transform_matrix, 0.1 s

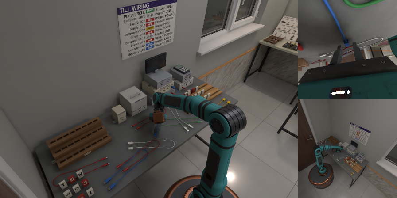R 482 159 829, -56 36 -74, -53 -85 0, 33. Camera -261 519 1807, 71 -29 -64, -38 -93 0
matrix: 0.632 -0.531 -0.565 0.482 -0.393 -0.847 0.357 0.159 -0.668 -0.004 -0.744 0.829; gripper: 0.033

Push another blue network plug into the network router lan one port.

matrix: 0.632 -0.531 -0.564 0.482 -0.394 -0.847 0.357 0.159 -0.668 -0.003 -0.745 0.818
